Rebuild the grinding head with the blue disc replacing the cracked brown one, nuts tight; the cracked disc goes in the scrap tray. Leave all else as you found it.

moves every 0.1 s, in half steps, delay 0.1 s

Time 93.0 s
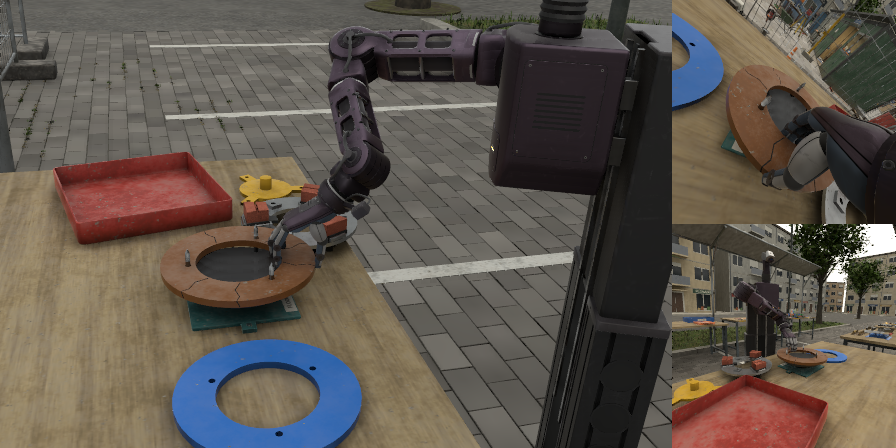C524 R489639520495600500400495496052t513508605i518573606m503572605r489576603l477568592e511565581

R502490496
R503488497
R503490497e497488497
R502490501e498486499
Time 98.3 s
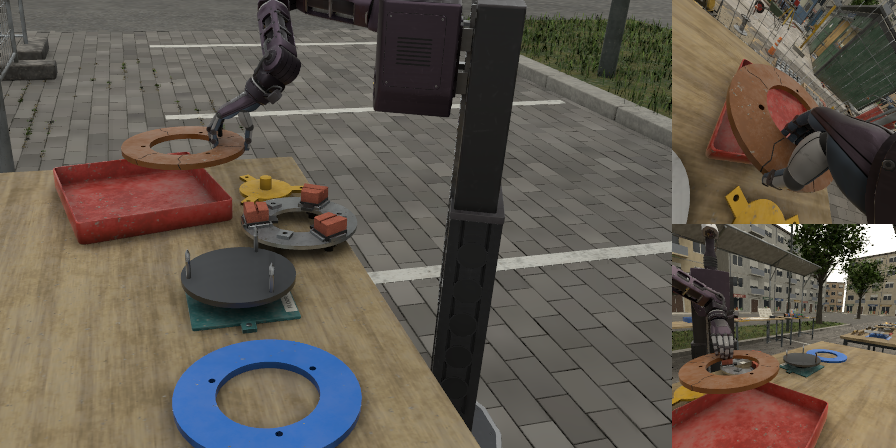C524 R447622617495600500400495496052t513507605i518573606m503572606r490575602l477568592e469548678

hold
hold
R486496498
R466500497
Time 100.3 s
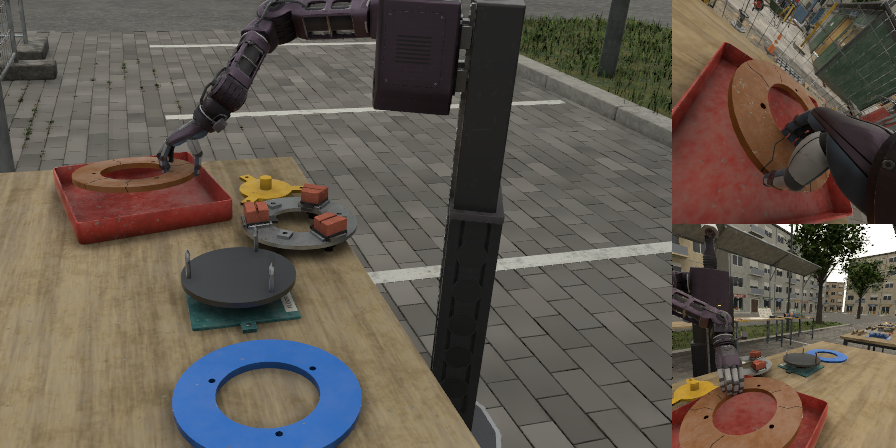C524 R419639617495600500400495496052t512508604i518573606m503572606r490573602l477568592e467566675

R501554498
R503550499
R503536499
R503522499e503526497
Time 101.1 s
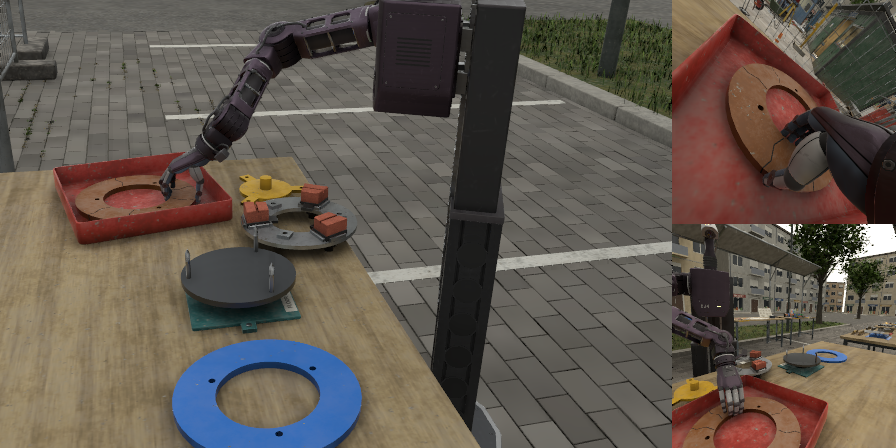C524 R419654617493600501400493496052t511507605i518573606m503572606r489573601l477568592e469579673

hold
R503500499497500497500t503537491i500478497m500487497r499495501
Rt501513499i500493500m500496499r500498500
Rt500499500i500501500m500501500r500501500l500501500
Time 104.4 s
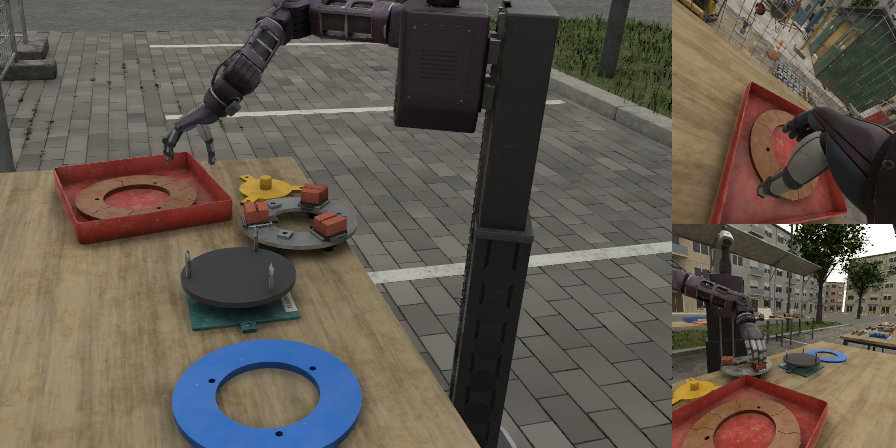C524 R430623594494600500400494496073t513497604i518582606m503582605r489583602l477582589e478559658

B465551500
B464553500
B462556500
B460558500
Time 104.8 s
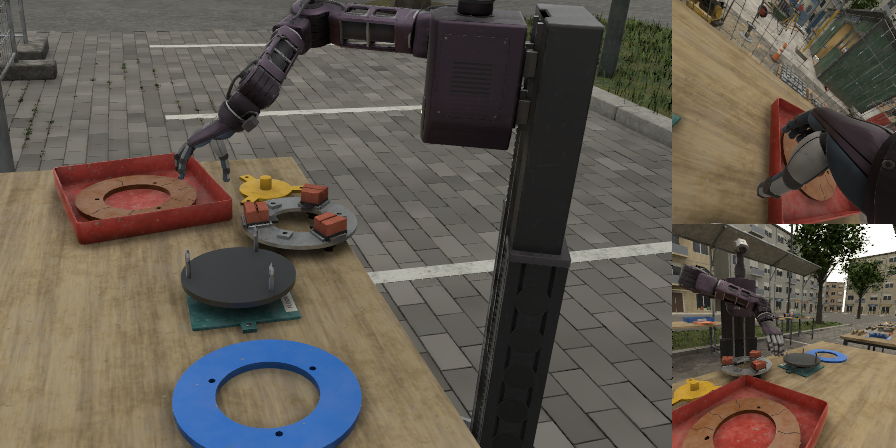C524 R441623570494600500400494496073t513497604i518582606m503582605r489583602l477582589e489559635

B459560500
B458562500
B458562501
B458562501
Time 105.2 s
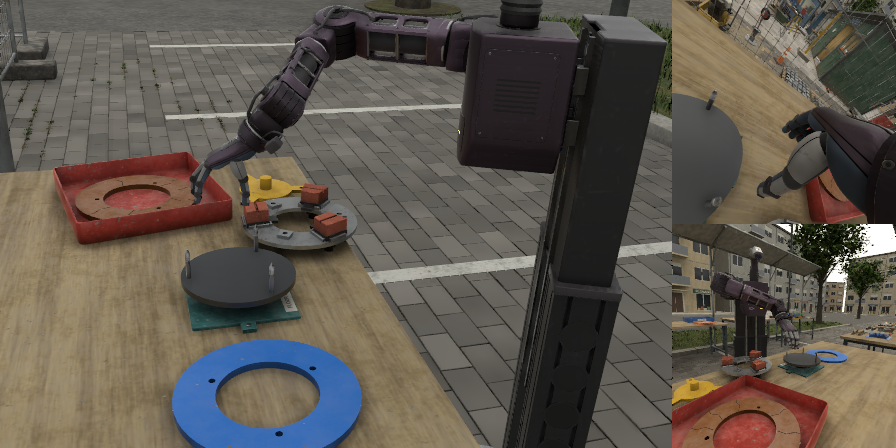C524 R455623542494600500400494496073t513497604i518582606m503582605r489583602l477582589e502559607

B458561500
B459560500
B459560500
B460559500
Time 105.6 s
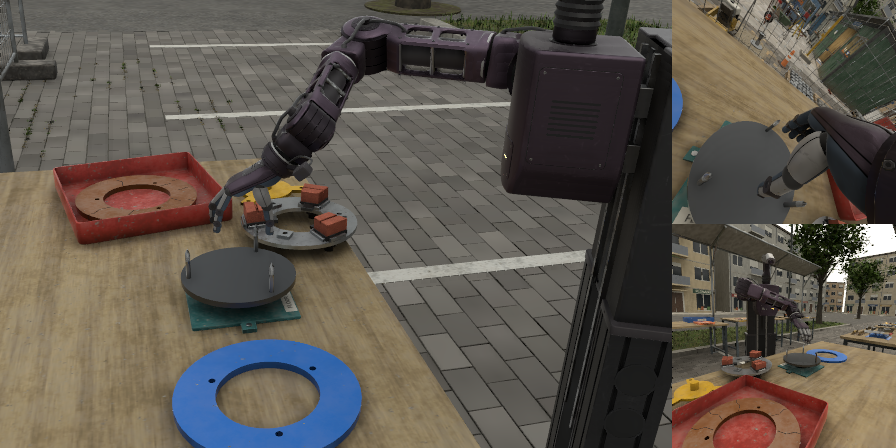C524 R468623513494600500400494496073t513497604i518582606m503582605r489583602l477582589e515559579

B462556500
B465552500
B466550500
B468547500
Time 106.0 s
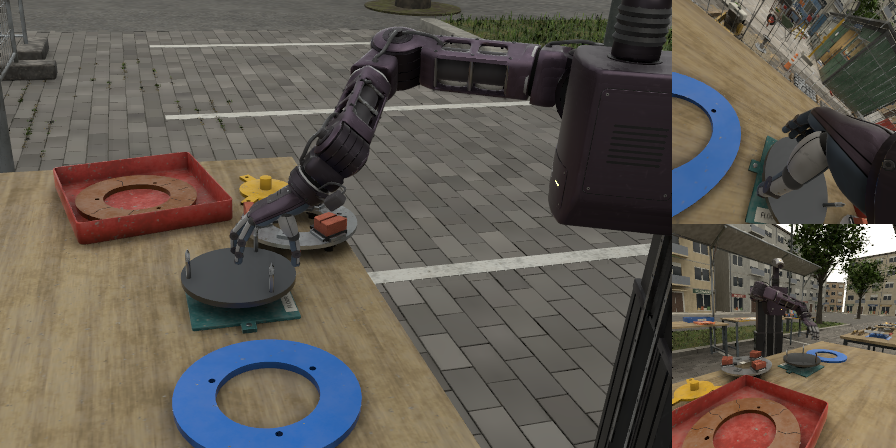C524 R480623488494600500400494496073t513497604i518582606m503582605r489583602l477582589e528559553

B471542500
B474538500
B477534500
B481528500
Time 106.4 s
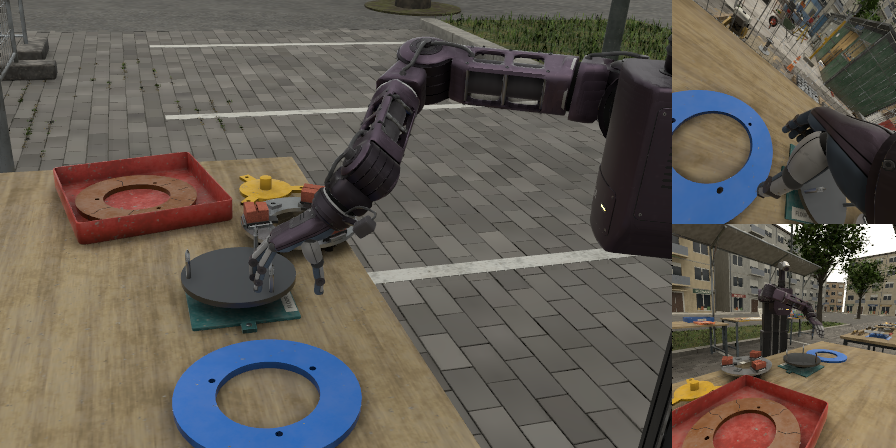C524 R490623468494600500400494496073t513497604i518582606m503582605r489583602l477582589e537559533

B484523500
B488518500
B491513500
B495507500
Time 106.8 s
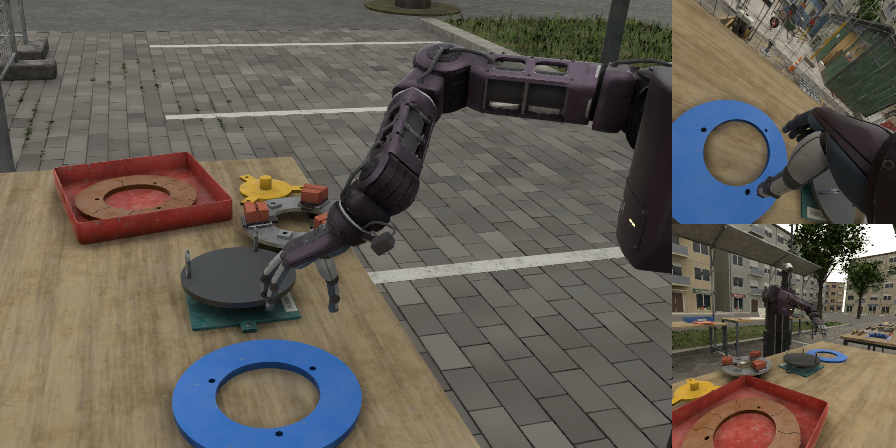C524 R494623458494600500400494496073t513497604i518582606m503582605r489583602l477582589e543559521

hold
hold
hold
hold
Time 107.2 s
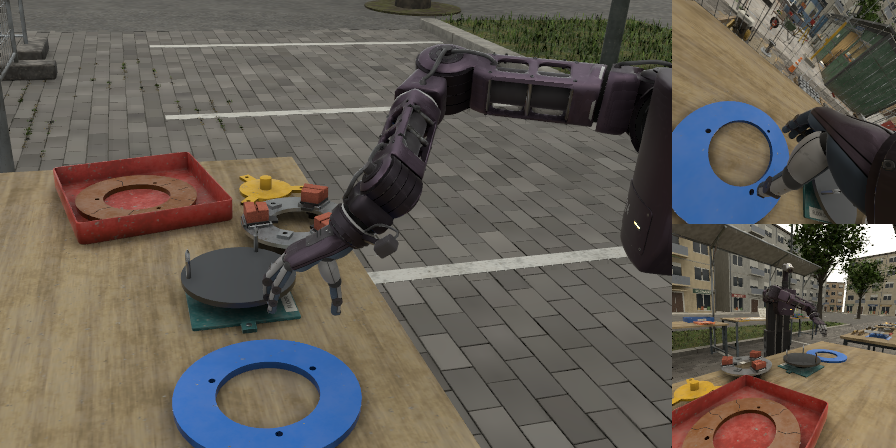C524 R495623458494600500400494496073t513497604i518582606m503582605r489583602l477582589e544559519

hold
R509508491500504500500
R516522483500510500500
R526538472501516498500
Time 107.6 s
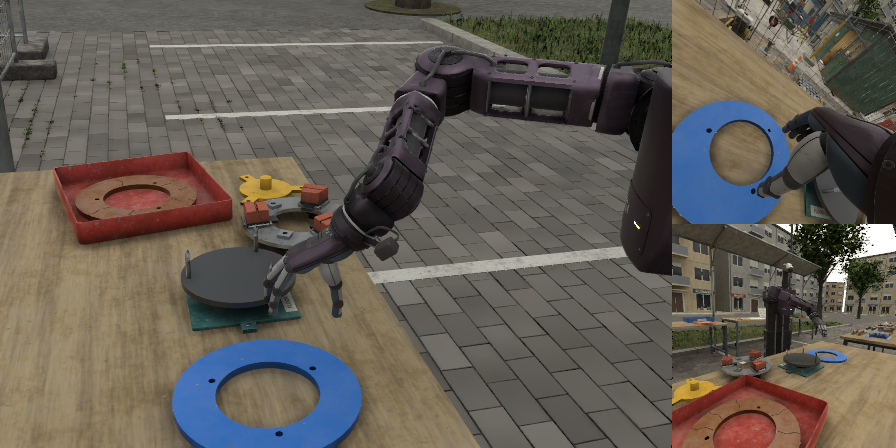C524 R496624457494600500400494498073t513497604i518582606m503582605r489583602l477582589e543560519

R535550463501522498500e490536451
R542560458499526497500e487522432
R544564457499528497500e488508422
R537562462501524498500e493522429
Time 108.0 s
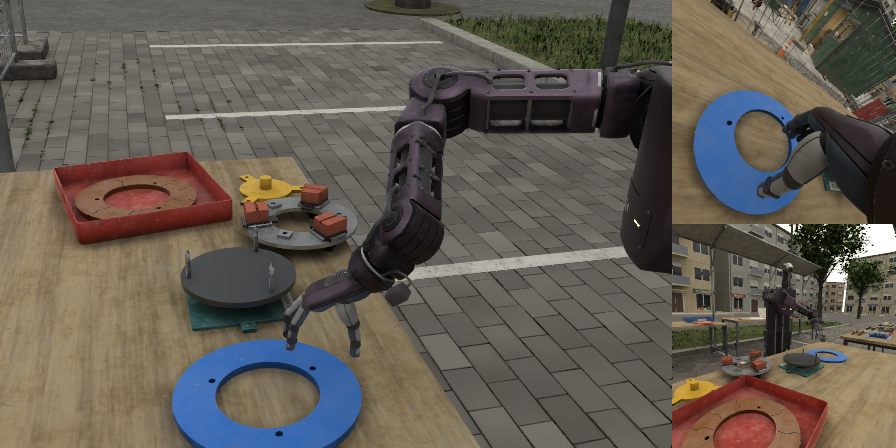C524 R503636449496600500401496514073t513497604i518582606m503582605r489583602l477582589e541565509

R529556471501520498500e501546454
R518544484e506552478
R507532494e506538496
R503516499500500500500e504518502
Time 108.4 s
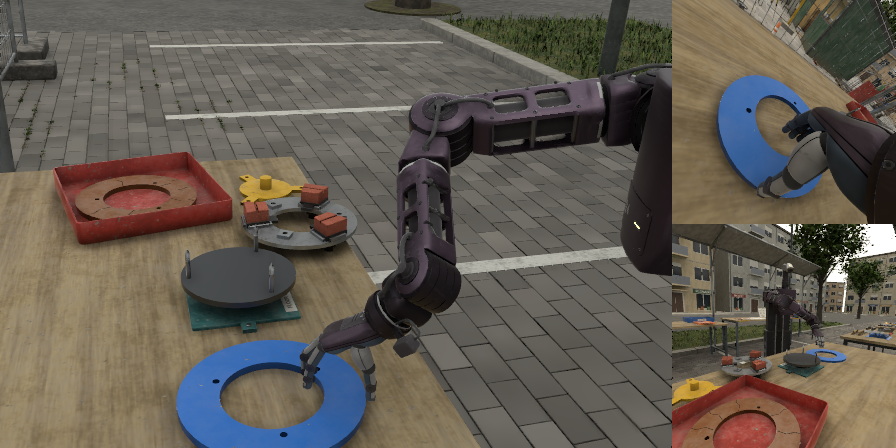C524 R508647444498600501403497526073t513497604i518582606m503582605r489583602l477582589e541573499

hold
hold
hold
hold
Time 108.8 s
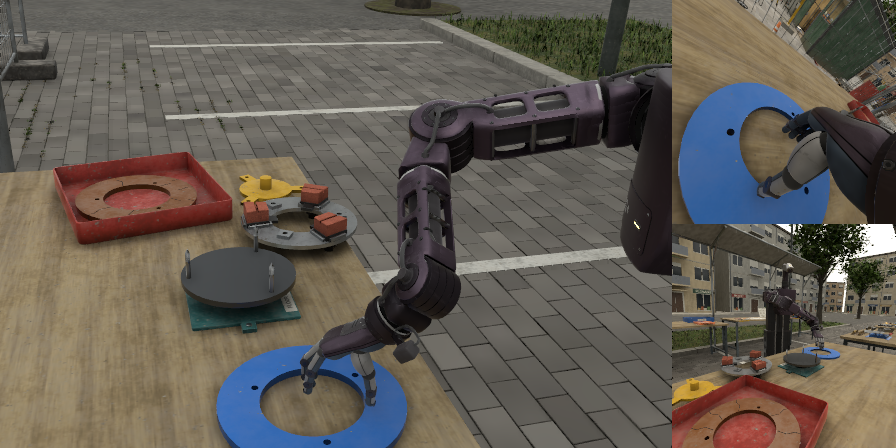C524 R508648444498600501403497526073t513497604i518582606m503582605r489583602l477582589e542575499

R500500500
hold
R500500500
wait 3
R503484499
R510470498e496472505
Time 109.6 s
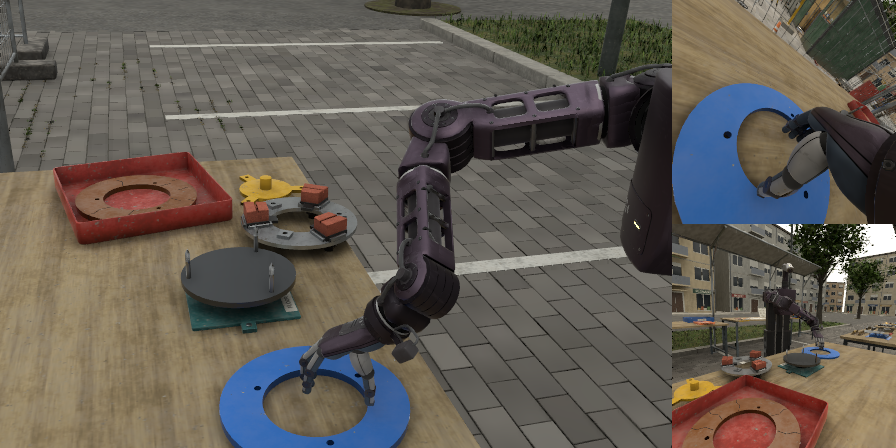C524 R508648445498600501403497526073t513497604i518582606m503582605r489583602l477582589e542575499

R536472493e494466493
R566484486e494458475
R578500483e495460463
R571512484501500498500e498468457
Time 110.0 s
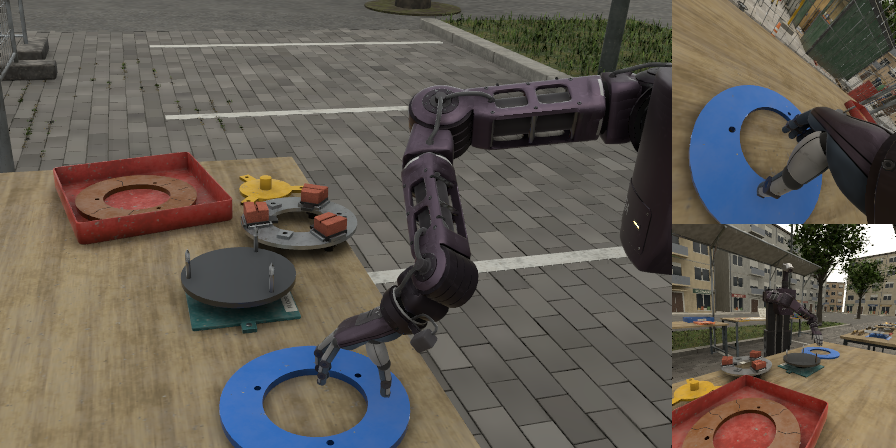C524 R515643443497600500403497526073t513497604i518582606m503582605r489583602l477582589e541569497

R544520492
R517524497
R503518499
R500508500
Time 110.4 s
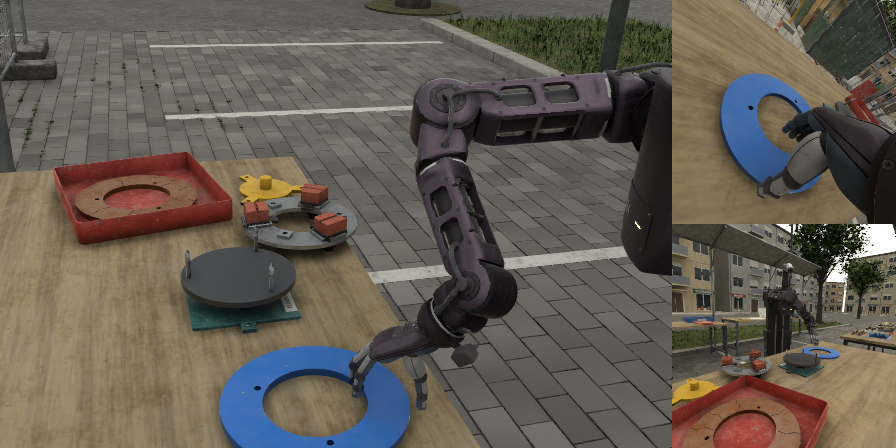C524 R524647441498600501403498526073t513497604i518582606m503582605r489583602l477582589e540567491

hold
hold
R501510498
R501522498
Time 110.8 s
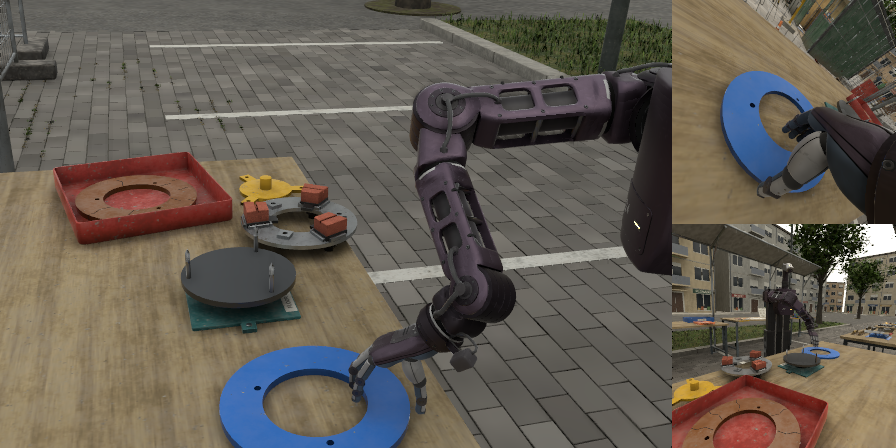C524 R524648442498600501403498526073t513497604i518582606m503582605r489583602l477582589e541568491

R501528498499498502500e504530502
R501526498e505534504
R501522498e505528504
R501516498e504520502
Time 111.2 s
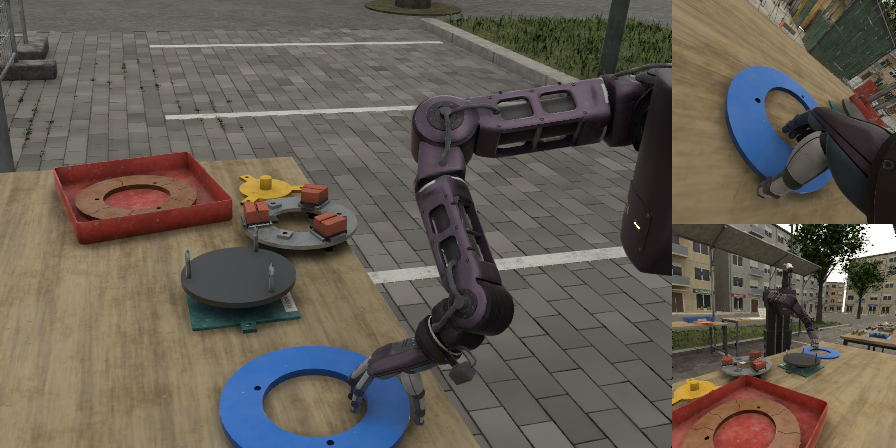C524 R524653441498600500403498525073t513497604i518582606m503582605r489583602l477582589e541573492

R502510501
hold
hold
hold
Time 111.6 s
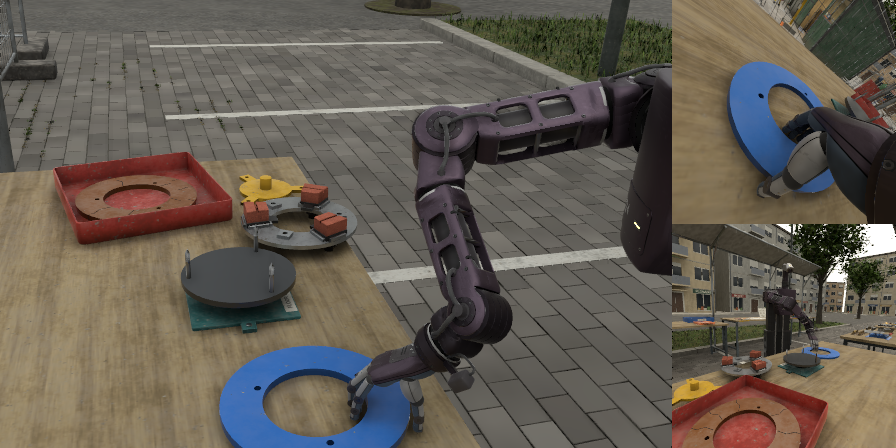C524 R524656441497600500403498525073t513497604i518582606m503582605r489583602l477582589e542576492

Rt500512500i500489500m500488500r500487500l500491503
Rl500489503
Rt500511500i500490500m500488500r500487500
Rt500499500i500494500m500498500r500501500l500487500
Rt501519499i500494500m500497499r500498500l500498500
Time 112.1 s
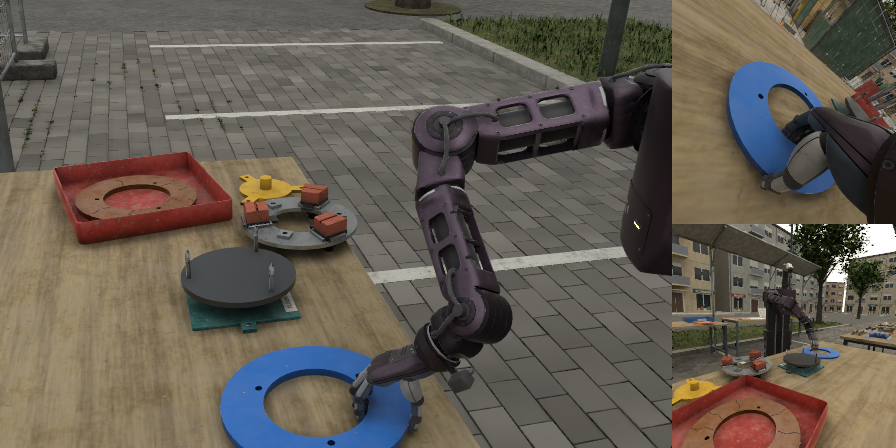C524 R524656441497600500403498525056t513504604i518572606m503572606r489574602l477572592e542576492

Rt502539492i499486498m500492498r500496500l500501500
Rt504551483i499478496m500488497r500493500
Ri499476496m501486497
Rt504549482i500473495m501483497l500498500
Rt504548482
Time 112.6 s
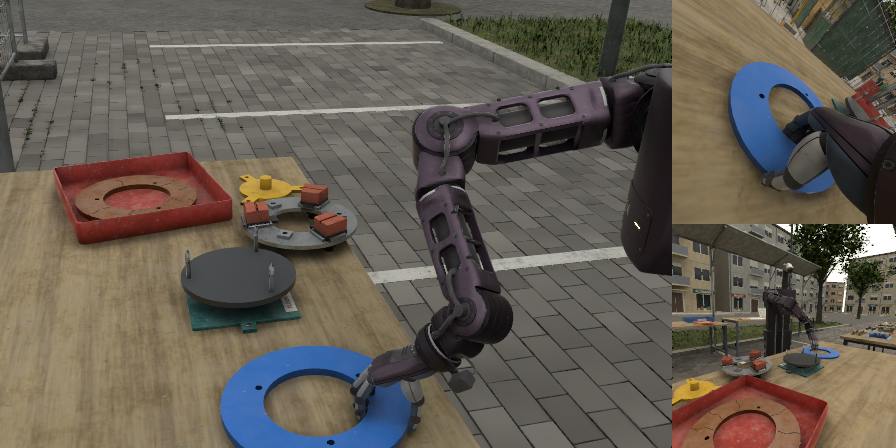C524 R524656441498600500403498525053t513507605i517572605m503573605r489575602l477570592e542576492

R501498498
R501494498501502503500e499490488
R501490498502500505500e498482486
R503484499502500505500e497476488
R503476499e496470489
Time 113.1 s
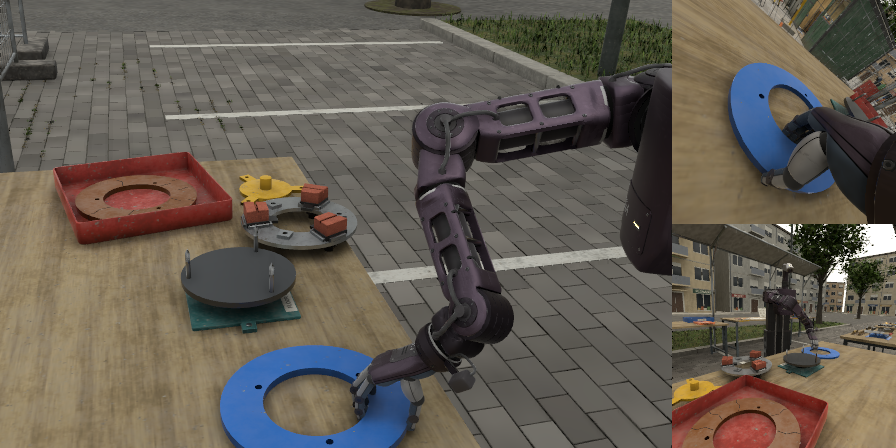C524 R524655441496600501403496525053t514507605i518572605m503572606r489575602l477568592e541574490

R503466499e496466489
R503456499e496458494
R501444498502500505500e496450498
R500432500e497442497
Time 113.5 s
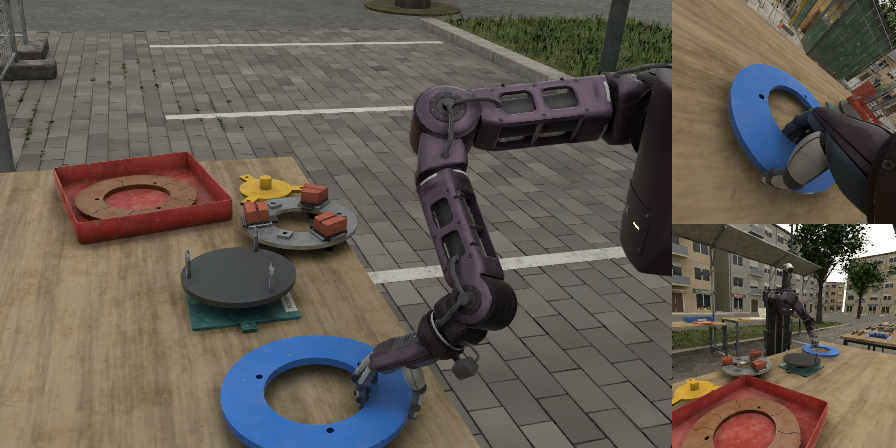C524 R524649441497600501403496525053t514508605i518573606m503573606r489575602l477568592e541567489

R503428499t502548482e501434498
R503426499e503432497
R503426499501500503500e506436501
R500430500e507444503
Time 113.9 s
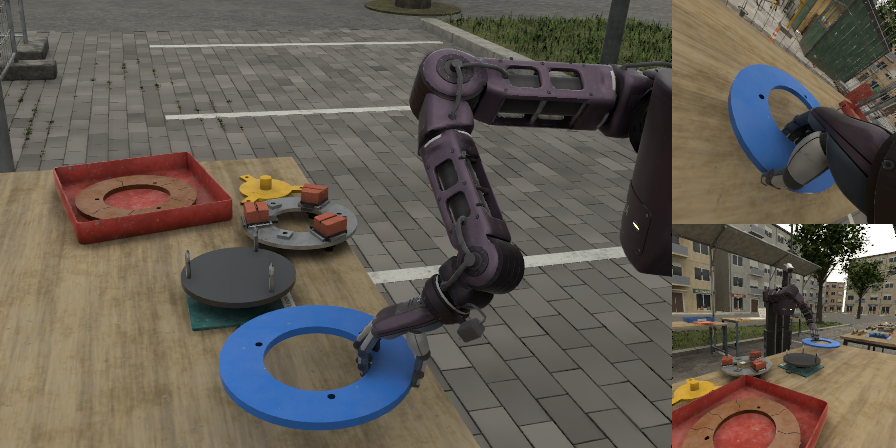C524 R524636441496600501403496525053t514508605i518573606m503573606r489575602l477568592e541554490

R503442499e507456503
R503460499e506470501
R503480499e503486497
Rt501548483r501492500e501496498
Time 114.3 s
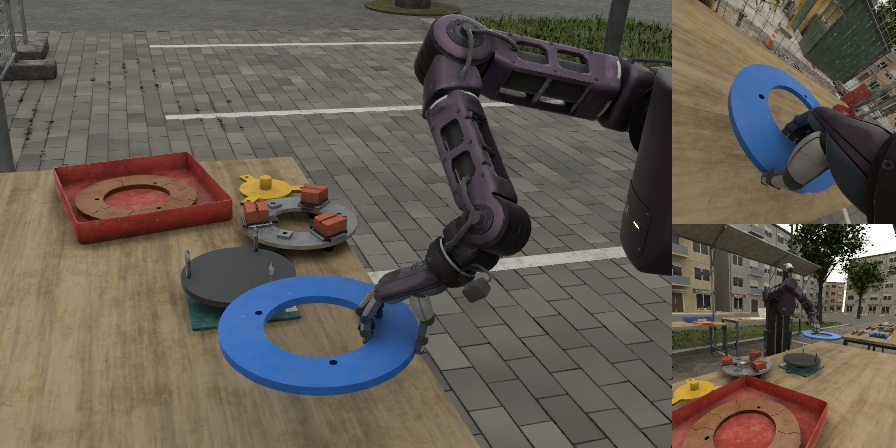C524 R524624441496600501403496525053t514508605i518573606m503573606r489575602l477568592e542544492

hold
hold
hold
B501499500
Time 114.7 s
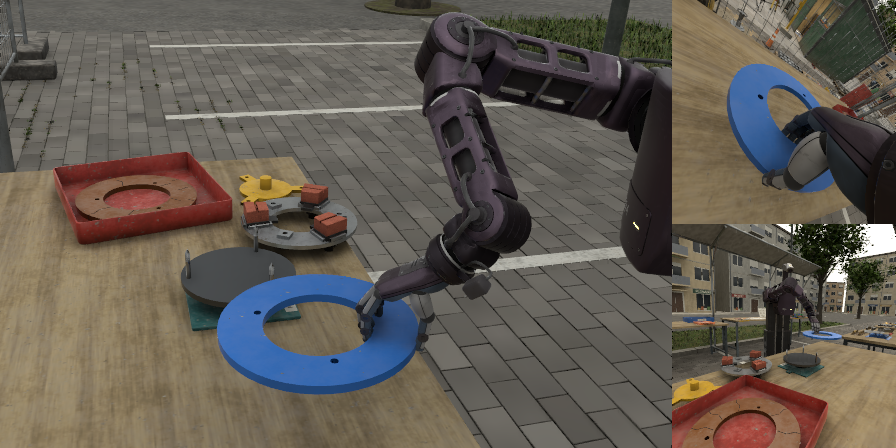C524 R524624441496600501403496525053t512508605i518572606m503573606r490575602l477568592e542544492

B504495500
B510486500
B517476500
Rr500493499 B524466499
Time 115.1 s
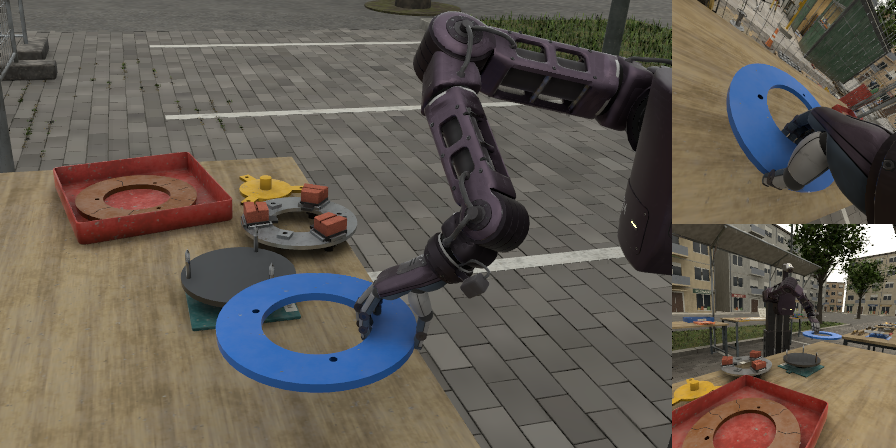C524 R523623443496600501403496525053t512508605i518572606m503573606r490575602l477568592e540544494

B530457499
R497498505500500504500 B535452499
B538448499
R500496500502500505500m500482496r500491500 B539446499
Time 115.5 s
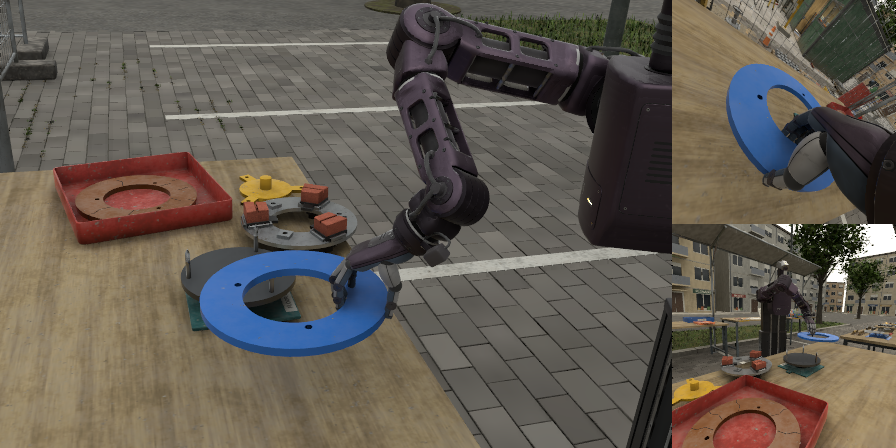C524 R514624463496600501403496525053t512508605i518572606m503573606r490576602l477568592e531544513

B538447499
B536449499
Rt504548483r500492500 B533453499
B529460500
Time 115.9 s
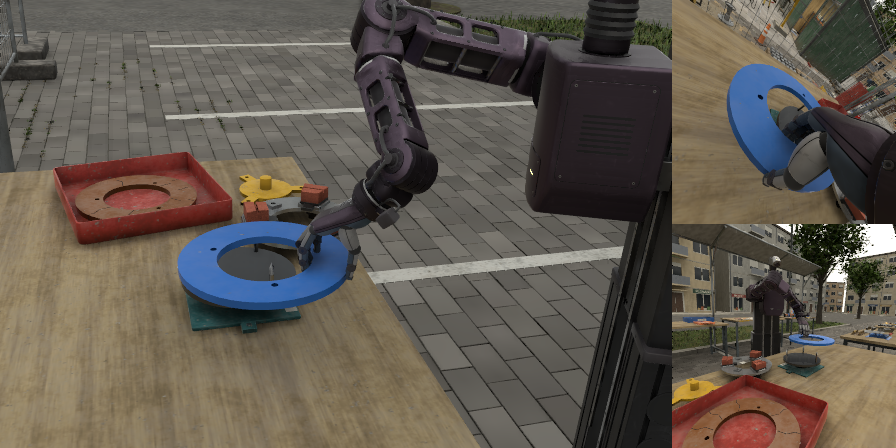C524 R501624488495600501403495526053t512508605i518572606m503573606r490575602l477568592e519544538

R504496495502500505500 B524468500
B517476500
B509486500
hold
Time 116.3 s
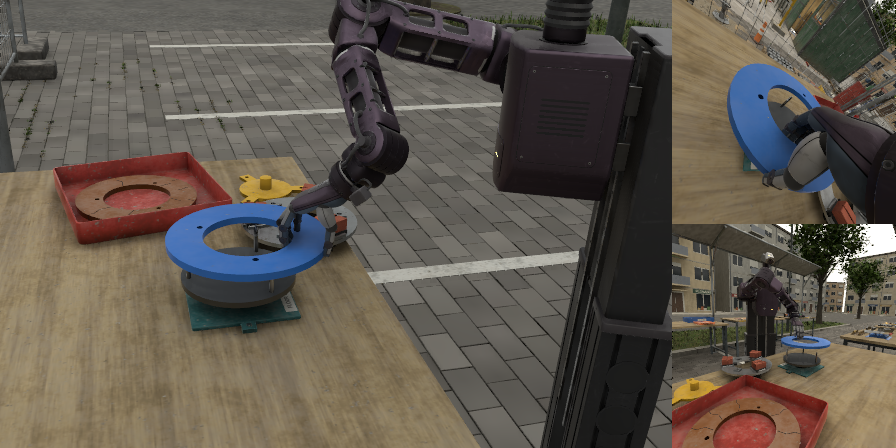C524 R493624504495600501404494526053t512508605i518572606m503573606r490575602l477568592e511544553

hold
hold
hold
hold
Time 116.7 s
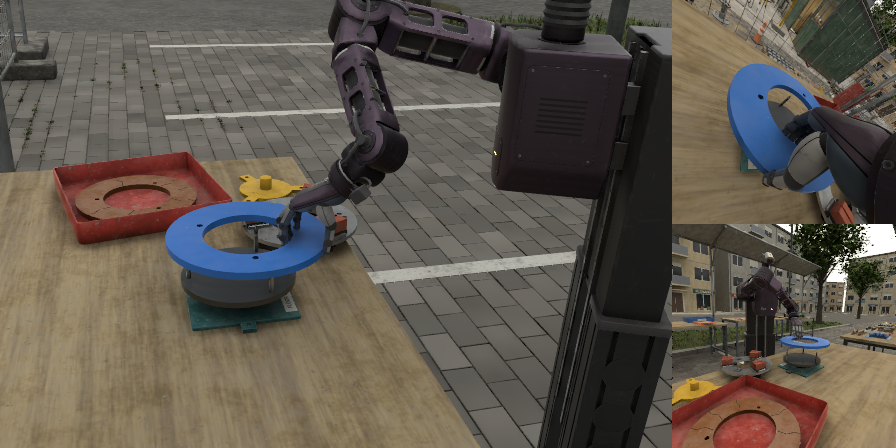C524 R493624504494600501403494525053t512508605i518572606m503573606r490575602l477568592e511544554

hold
hold
Rt505548482
hold
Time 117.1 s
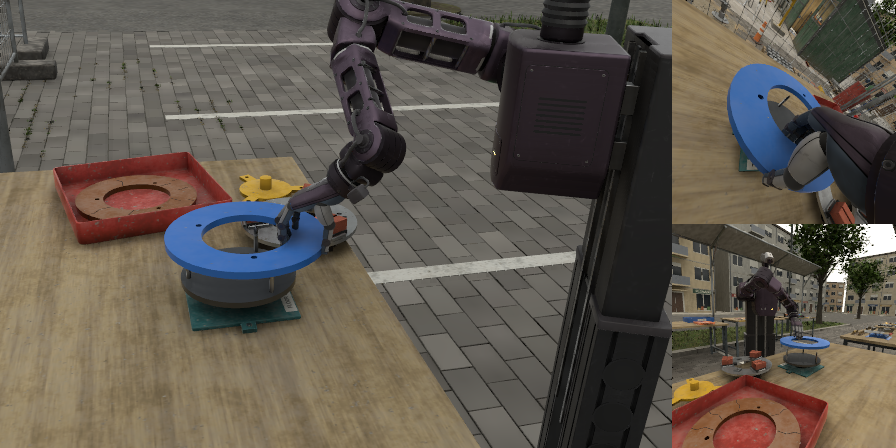C524 R493624505494600501404494526053t512508605i518572606m503573606r490575602l477568592e511544555

hold
R502488505501496503500
R499480511501492503500
R496482522500482504500e501494547
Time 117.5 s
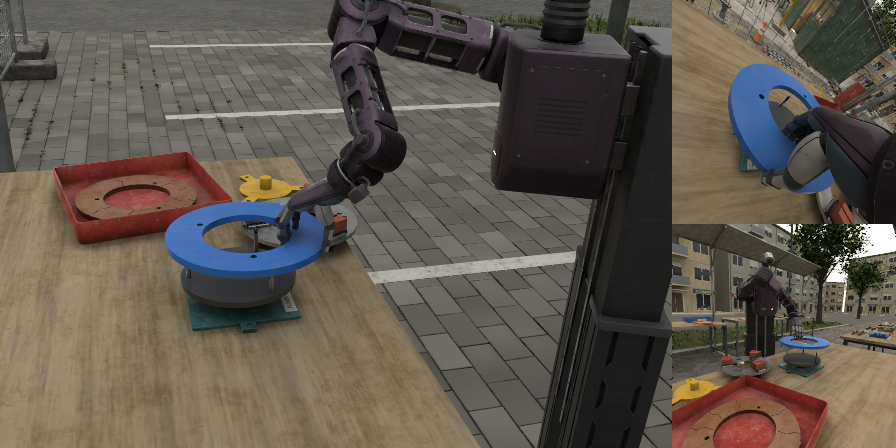C524 R493623505495600501403495525053t514508605i518573606m503573606r490575602l477568592e511544555

R494490537500472504500e502498567
R494496546500466504500e507490576
R493496548500464504500
R494496546501464503500e516498585
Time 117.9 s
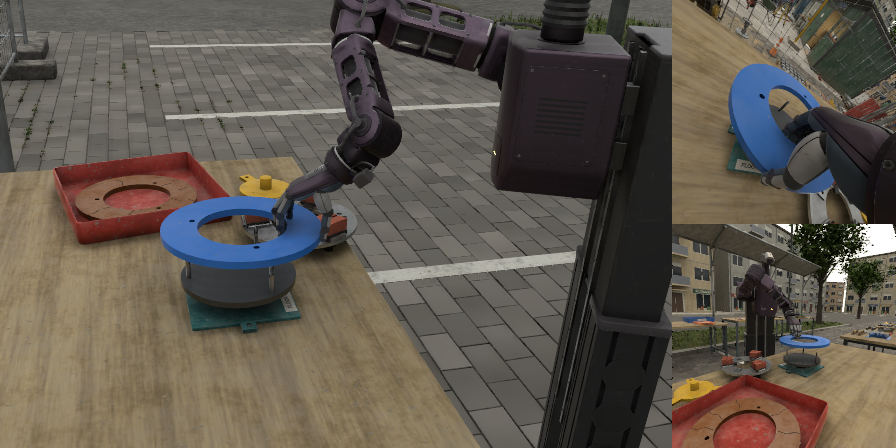C524 R491621512494600499400494507053t514508605i518573606m503573606r490575602l477568592e511542568

R492498545501464503500e520512591
R492504545500466504500t502548482m501482495r499493499e522514585
R493510539498470504500e522510567
R498520523498480504500e512514536
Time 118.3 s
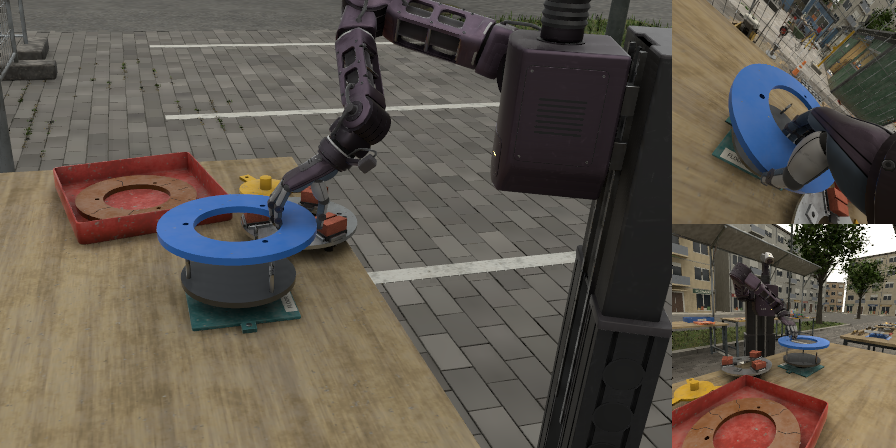C524 R489622522495600498402494480053t514508605i518573606m503573606r490574602l477568592e515544586

R500524509500490504500e502520514
R502516501
hold
R501496498498500504500
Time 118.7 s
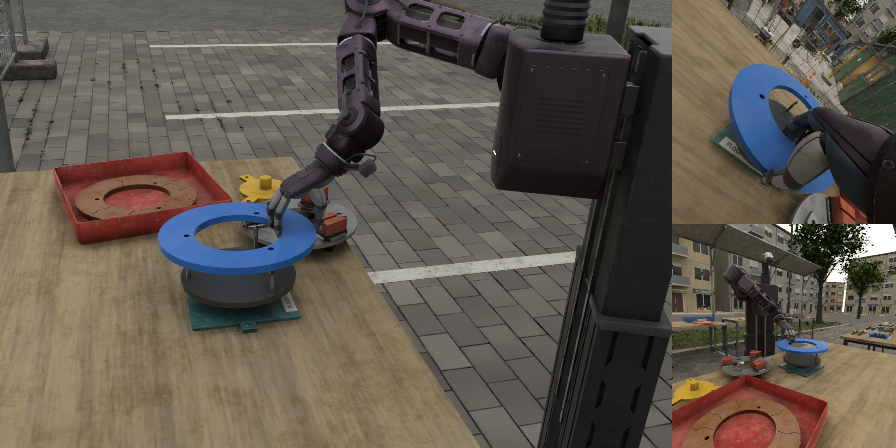C524 R489627526495600497405494471053t514507605i517572606m503572606r489574602l477568592e517547590

hold
Rt501548482r500492500
hold
hold
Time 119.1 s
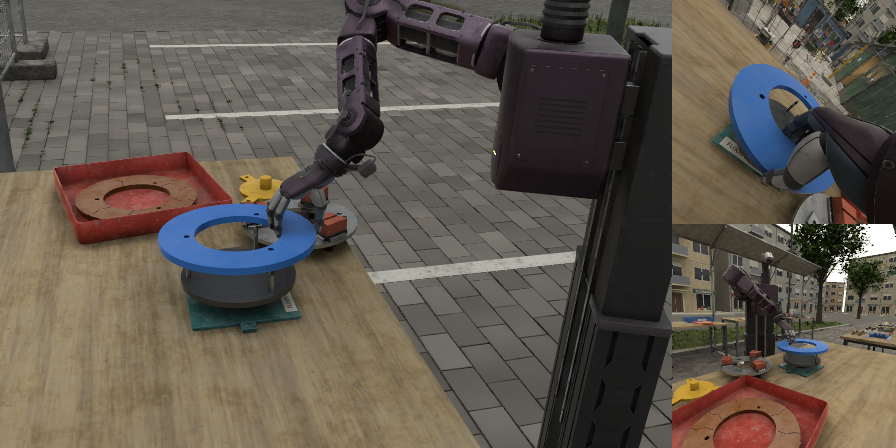C524 R489627526495600497405494470053t514507605i517572606m503572606r489574602l477568592e517547591

hold
R503494495
hold
hold
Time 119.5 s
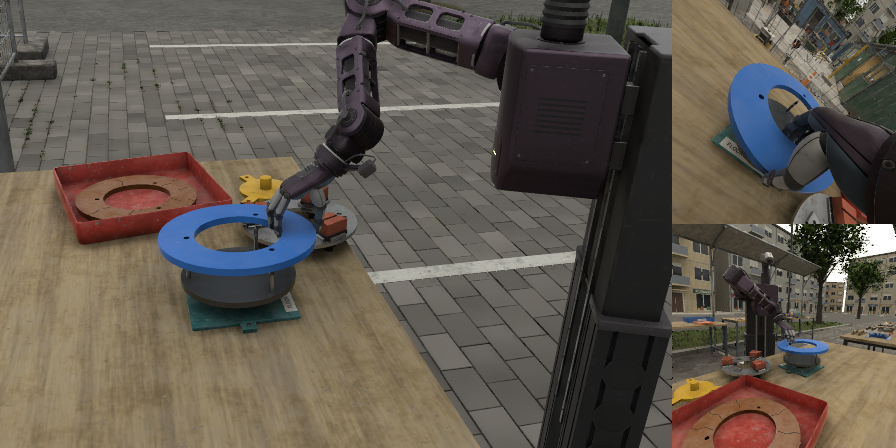C524 R489627526495600497405494471053t512507605i517572606m503573606r489575602l477568592e517547591

hold
R501500498502500505500
R501504498504500506500
R503508497
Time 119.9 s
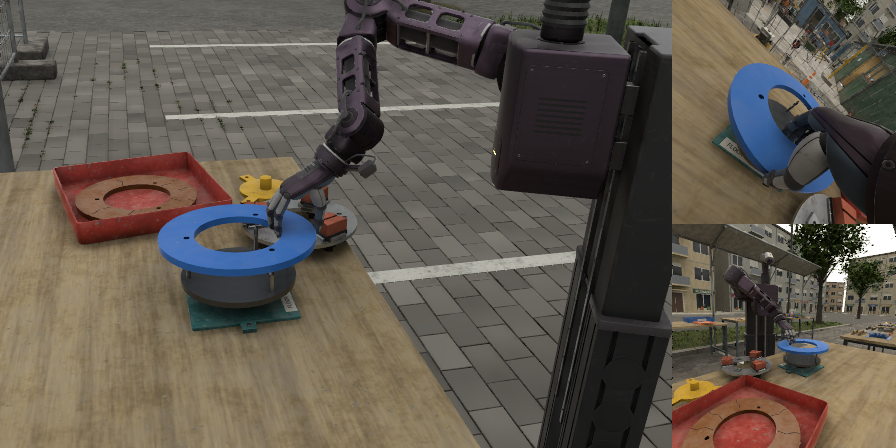C524 R489627526495600497405494471053t512507605i517572606m503573606r489575602l477568592e516547590

R503510497
R503510497
R501508498
R501508498
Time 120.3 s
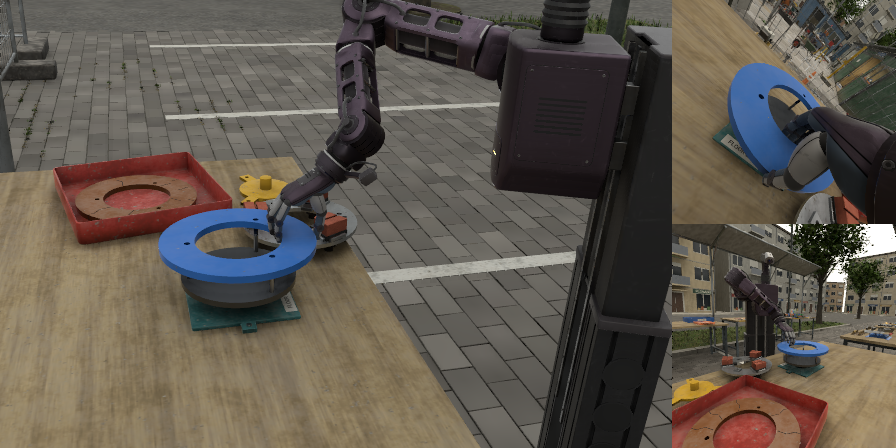C524 R489630526494600499405494471053t512507605i517572606m503573606r489575602l477568592e516550589

R503508497
R503504497
hold
hold
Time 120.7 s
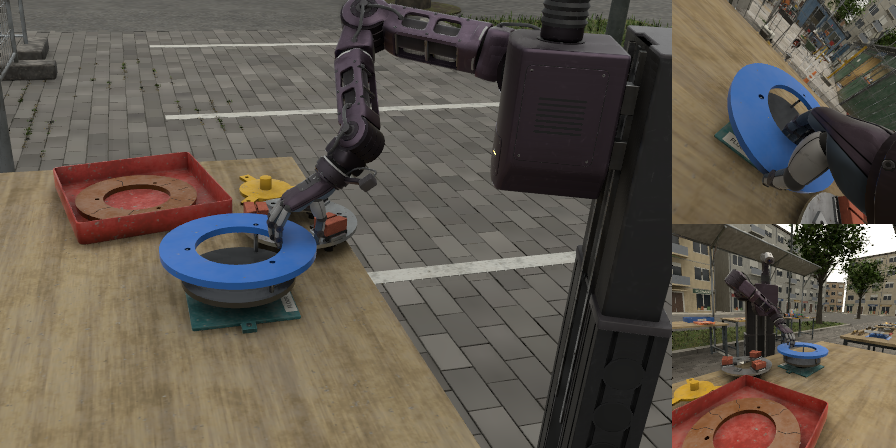C524 R489633526494600499405494471053t512507605i517572606m503573606r489575602l477568592e515552589

R501504498
R502514496
R503522497
R503522497
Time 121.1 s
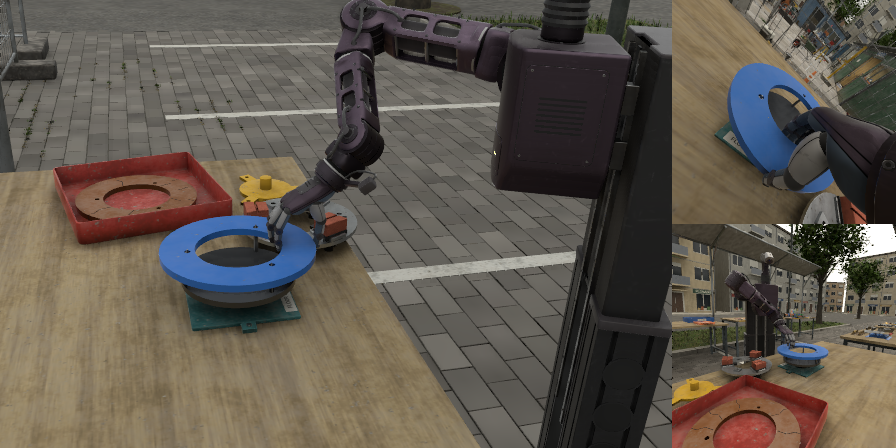C524 R489634526494600499405494471053t512507605i517572606m503573606r489575602l477568592e515553589

R503522499e501532507
R503524499e500536504
R503524499
R503522497
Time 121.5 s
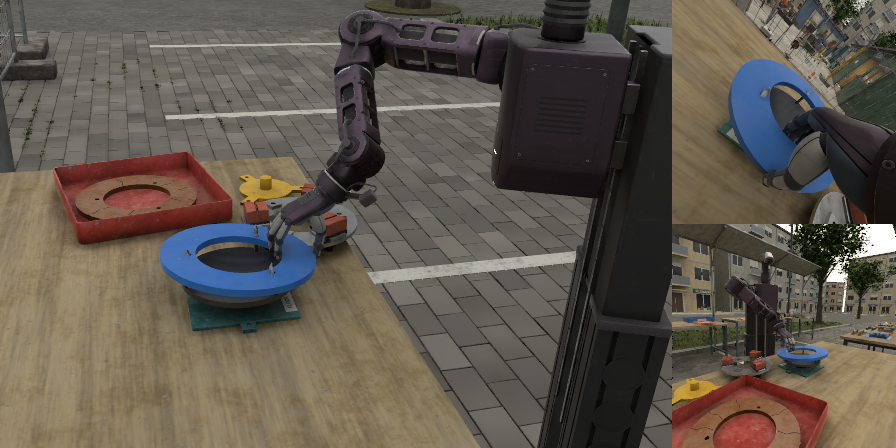C524 R489639525492600498405492471053t512507605i517572605m503572605r489575602l477568592e515560590

R502510496
hold
R502494496501500503500
hold
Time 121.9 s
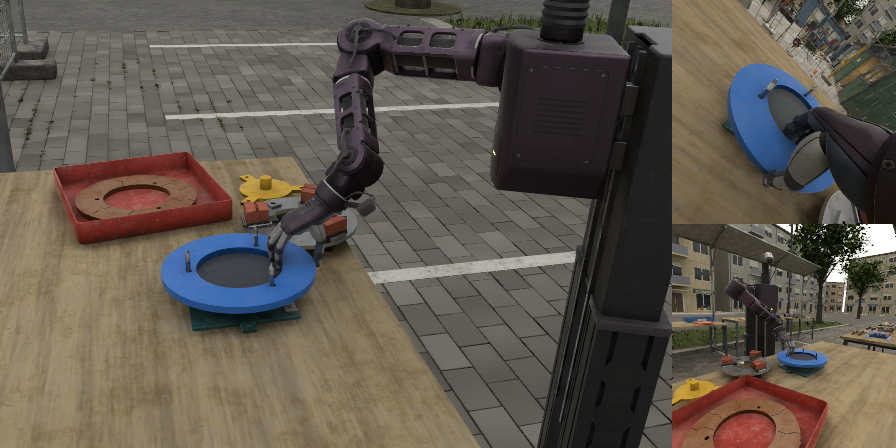C524 R489643526494600499405494471053t512507605i517572605m503573605r489575602l477568592e515563589

hold
R501498498500500500500t503538490i500479497m501487497r500494500
Rt500514499i500493500m500495500r500498500
Rt500499500i500501500m500501500r500501500l500501500
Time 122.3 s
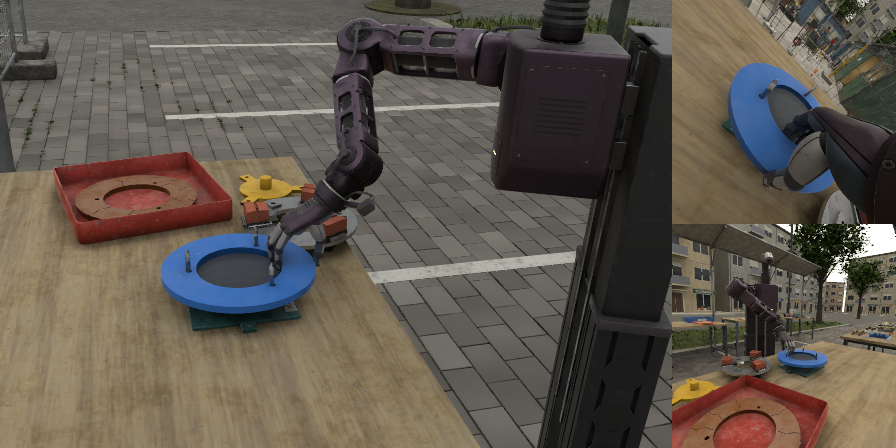C524 R489643525495600499404495471053t512507605i517572605m503573605r489575602l477568592e515562589

Rt500497500i500503500m500503500r500503500l500503500
Rt500496499i500505500m500505500r500505500l500506500
Rt500485498i500513499m500515499r500513500l500513497
Rt500489499i500510500m500510500r500509500
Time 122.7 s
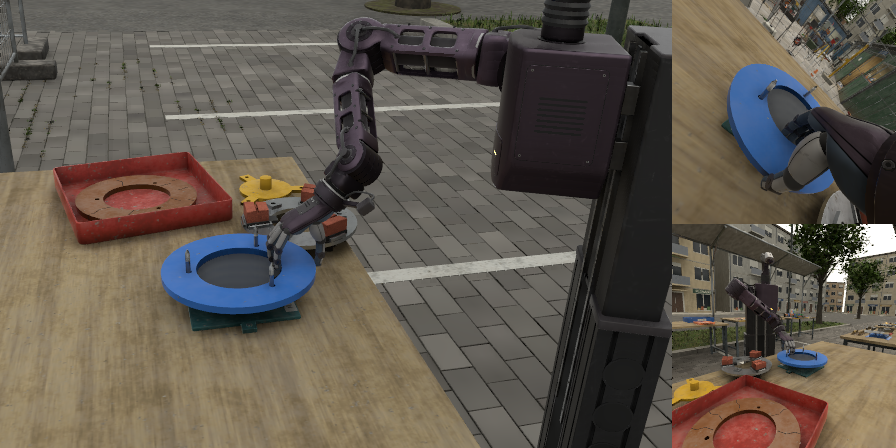C524 R489643525494600499405494471060t512503604i517575606m503576606r489578602l477572592e515562589

Rt501495500i500504500m501503500r500502500
R503498499t501502501i500497500m501496500r500496500
R501480498t500504501i500496500
R501458498
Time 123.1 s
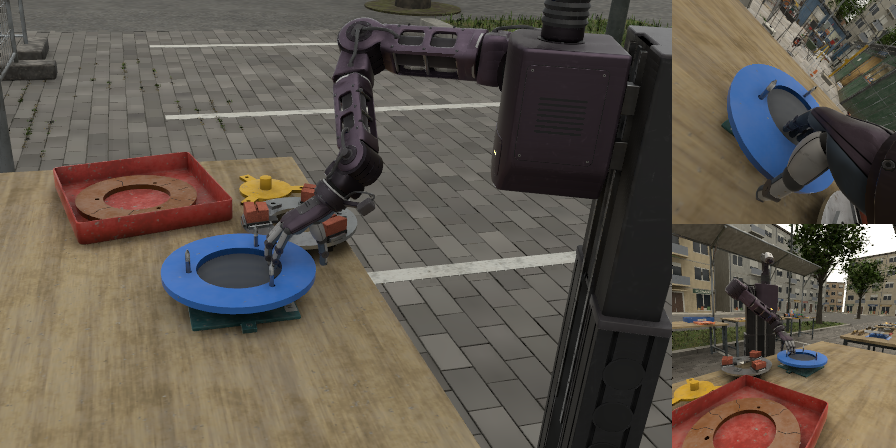C524 R489643525494600499405494471077t513494604i517583606m503583606r489584602l477582589e515562589

R502430501
R504414511501500498500t500501500
R511426543502502490500
R518452575504502482500
